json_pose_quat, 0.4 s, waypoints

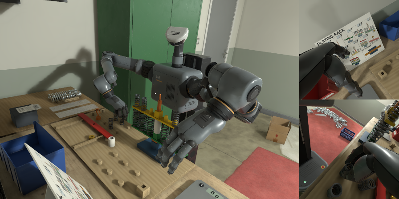R 384 -65 965, -19 -6 -98, -26 96 0, 19, tips 17 28 124, 25 64 125, 6 63 125, -13 41 64. L 560 531 1173, 0 -26 -97, -100 1 0, 96, tips 17 13 122, 29 -106 123, 6 -107 125, -18 -107 121. Camera 898 808 1486, -59 -72 -38, -79 61 6
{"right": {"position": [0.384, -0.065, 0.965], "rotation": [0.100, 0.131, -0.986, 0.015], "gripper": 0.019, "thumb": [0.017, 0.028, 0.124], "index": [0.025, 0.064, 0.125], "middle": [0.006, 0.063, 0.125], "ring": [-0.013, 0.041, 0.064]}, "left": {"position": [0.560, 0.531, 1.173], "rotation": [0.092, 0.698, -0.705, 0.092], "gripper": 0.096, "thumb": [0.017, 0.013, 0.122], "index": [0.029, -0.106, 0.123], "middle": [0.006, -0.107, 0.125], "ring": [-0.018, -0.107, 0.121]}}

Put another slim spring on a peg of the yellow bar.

{"right": {"position": [0.390, -0.061, 0.999], "rotation": [0.103, 0.119, -0.988, 0.010], "gripper": 0.004, "thumb": [0.018, 0.040, 0.121], "index": [0.025, 0.058, 0.123], "middle": [0.006, 0.056, 0.122], "ring": [-0.013, 0.041, 0.059]}, "left": {"position": [0.560, 0.532, 1.173]}}
